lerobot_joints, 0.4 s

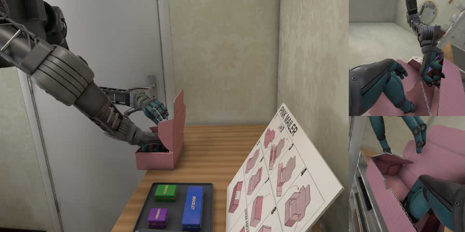R joints 60 26 -118 94 -14 -47 111, 460 2 834, 20 18 -96, 89 38 26, 0, tips 21 44 80, 17 49 125, 6 44 75, -10 40 66. L joints -8 26 -17 98 110 -40 -113, 468 94 943, 55 -53 -65, -11 72 -68, 76, tips 9 1 123, 21 -90 125, 4 -90 125, -13 -90 122. Torso joints 659. Base. Camera 535 -976 1283, -1 96 -28, 100 -1 -7
{"right_j1.pos": 60.0, "right_j2.pos": 25.6, "right_j3.pos": -118.3, "right_j4.pos": 94.2, "right_j5.pos": -14.3, "right_j6.pos": -47.2, "right_j7.pos": 110.8, "right_grip.pos": 0, "right_thumb_x.pos": 21.2, "right_thumb_y.pos": 44.2, "right_thumb_z.pos": 80.4, "right_index_x.pos": 16.9, "right_index_y.pos": 49.4, "right_index_z.pos": 125.0, "right_middle_x.pos": 5.7, "right_middle_y.pos": 43.5, "right_middle_z.pos": 74.7, "right_ring_x.pos": -10.2, "right_ring_y.pos": 39.9, "right_ring_z.pos": 65.9, "left_j1.pos": -7.5, "left_j2.pos": 25.5, "left_j3.pos": -17.0, "left_j4.pos": 98.0, "left_j5.pos": 110.5, "left_j6.pos": -40.3, "left_j7.pos": -113.3, "left_grip.pos": 79, "left_thumb_x.pos": 9.2, "left_thumb_y.pos": 0.7, "left_thumb_z.pos": 123.4, "left_index_x.pos": 21.2, "left_index_y.pos": -90.1, "left_index_z.pos": 125.2, "left_middle_x.pos": 3.8, "left_middle_y.pos": -89.8, "left_middle_z.pos": 125.1, "left_ring_x.pos": -12.7, "left_ring_y.pos": -90.4, "left_ring_z.pos": 121.7, "t1.pos": 658.9, "forward.pos": 0.0, "left.pos": 0.0, "turn_left.pos": 0.0}

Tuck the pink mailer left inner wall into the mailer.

{"right_j1.pos": 59.3, "right_j2.pos": 24.8, "right_j3.pos": -118.5, "right_j4.pos": 92.6, "right_j5.pos": -14.0, "right_j6.pos": -46.7, "right_j7.pos": 110.9, "right_grip.pos": 0, "right_thumb_x.pos": 21.7, "right_thumb_y.pos": 44.8, "right_thumb_z.pos": 81.2, "right_index_x.pos": 14.1, "right_index_y.pos": 64.1, "right_index_z.pos": 127.6, "right_middle_x.pos": 5.7, "right_middle_y.pos": 43.5, "right_middle_z.pos": 74.7, "right_ring_x.pos": -10.2, "right_ring_y.pos": 39.8, "right_ring_z.pos": 66.4, "left_j1.pos": -6.4, "left_j2.pos": 22.9, "left_j3.pos": -17.3, "left_j4.pos": 94.1, "left_j5.pos": 112.3, "left_j6.pos": -43.4, "left_j7.pos": -116.5, "left_grip.pos": 74, "left_thumb_x.pos": 18.0, "left_thumb_y.pos": -4.8, "left_thumb_z.pos": 124.7, "left_index_x.pos": 21.2, "left_index_y.pos": -90.5, "left_index_z.pos": 125.2, "left_middle_x.pos": 3.9, "left_middle_y.pos": -90.0, "left_middle_z.pos": 125.2, "left_ring_x.pos": -12.7, "left_ring_y.pos": -91.3, "left_ring_z.pos": 121.7, "t1.pos": 657.9, "forward.pos": 0.1, "left.pos": 0.0, "turn_left.pos": 0.0}
